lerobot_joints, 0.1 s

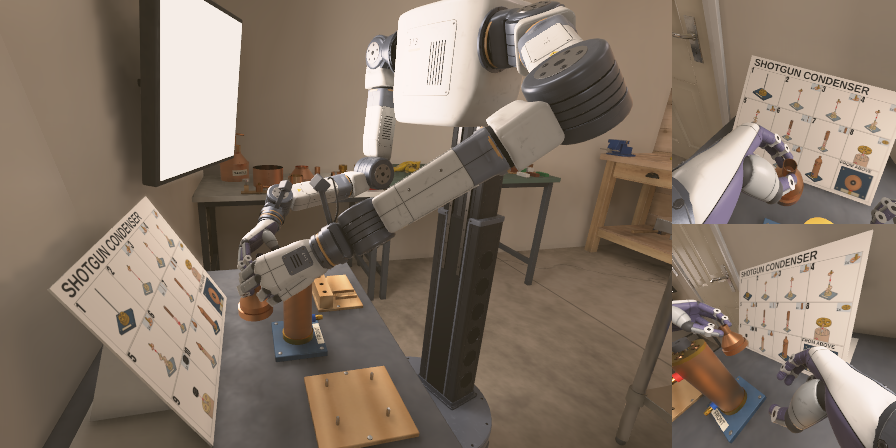R joints 5 -5 1 79 -131 50 173, 536 -32 97, -1 77 -64, 100 2 0, 35, tips 15 21 124, 24 71 125, 7 72 125, -10 40 66, -22 39 60. L joints 65 42 -110 82 150 16 -6, 622 139 163, 17 -71 -68, -97 -22 -1, 15, tips 15 -31 124, 23 -61 125, 7 -60 125, -10 -41 57, -22 -41 52. Torso joints 860. Base. Camera 815 694 464, -51 -80 -31, -85 53 3
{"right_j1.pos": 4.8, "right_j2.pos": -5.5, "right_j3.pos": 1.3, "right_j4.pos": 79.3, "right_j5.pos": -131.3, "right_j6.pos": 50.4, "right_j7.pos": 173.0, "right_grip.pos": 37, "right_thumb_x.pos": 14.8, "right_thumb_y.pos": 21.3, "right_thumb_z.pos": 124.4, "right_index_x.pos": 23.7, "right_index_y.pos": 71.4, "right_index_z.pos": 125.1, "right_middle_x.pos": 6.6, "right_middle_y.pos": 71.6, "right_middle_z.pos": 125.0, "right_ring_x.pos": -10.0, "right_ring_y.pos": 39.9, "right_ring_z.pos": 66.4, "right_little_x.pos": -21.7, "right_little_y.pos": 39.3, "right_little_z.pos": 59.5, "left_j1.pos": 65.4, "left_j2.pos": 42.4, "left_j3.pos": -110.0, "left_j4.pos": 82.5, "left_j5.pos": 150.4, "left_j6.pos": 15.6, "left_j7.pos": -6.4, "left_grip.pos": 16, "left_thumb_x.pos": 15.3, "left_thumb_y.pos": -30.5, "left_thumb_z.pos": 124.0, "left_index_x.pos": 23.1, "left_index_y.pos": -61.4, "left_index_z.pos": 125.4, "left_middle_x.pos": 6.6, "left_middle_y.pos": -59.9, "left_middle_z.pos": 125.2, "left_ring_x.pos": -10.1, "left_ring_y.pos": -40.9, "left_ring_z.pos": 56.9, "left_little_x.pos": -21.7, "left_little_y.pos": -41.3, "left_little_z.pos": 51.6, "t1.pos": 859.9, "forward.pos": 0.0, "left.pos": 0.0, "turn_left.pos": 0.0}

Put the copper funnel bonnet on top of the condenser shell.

{"right_j1.pos": 4.7, "right_j2.pos": -5.5, "right_j3.pos": 1.3, "right_j4.pos": 79.5, "right_j5.pos": -131.4, "right_j6.pos": 50.4, "right_j7.pos": 173.1, "right_grip.pos": 37, "right_thumb_x.pos": 14.6, "right_thumb_y.pos": 20.9, "right_thumb_z.pos": 124.2, "right_index_x.pos": 23.7, "right_index_y.pos": 71.5, "right_index_z.pos": 125.1, "right_middle_x.pos": 6.5, "right_middle_y.pos": 71.7, "right_middle_z.pos": 125.0, "right_ring_x.pos": -10.0, "right_ring_y.pos": 39.8, "right_ring_z.pos": 66.4, "right_little_x.pos": -21.4, "right_little_y.pos": 39.3, "right_little_z.pos": 59.6, "left_j1.pos": 79.1, "left_j2.pos": 44.4, "left_j3.pos": -121.9, "left_j4.pos": 92.2, "left_j5.pos": 158.5, "left_j6.pos": 19.8, "left_j7.pos": -5.6, "left_grip.pos": 0, "left_thumb_x.pos": 17.3, "left_thumb_y.pos": -49.5, "left_thumb_z.pos": 117.6, "left_index_x.pos": 21.7, "left_index_y.pos": -51.3, "left_index_z.pos": 122.1, "left_middle_x.pos": 5.5, "left_middle_y.pos": -52.0, "left_middle_z.pos": 121.5, "left_ring_x.pos": -10.4, "left_ring_y.pos": -40.9, "left_ring_z.pos": 57.0, "left_little_x.pos": -21.6, "left_little_y.pos": -41.9, "left_little_z.pos": 50.9, "t1.pos": 859.7, "forward.pos": 0.0, "left.pos": 0.1, "turn_left.pos": 0.0}
